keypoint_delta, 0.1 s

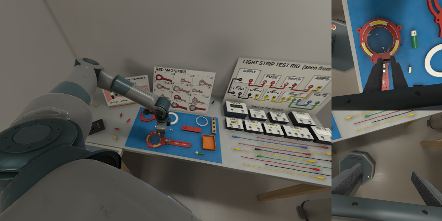R 572 325 20, 0 100 0, 84 0 -55, 128. L -20 699 393, 0 100 0, 10 0 100, 19. Base. Head 33 50. Camera 755, 0 77 64, 100 0 0

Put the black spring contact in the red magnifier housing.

R500500499500500501500500501 L546510477503500495499500506 B500500500 E499500
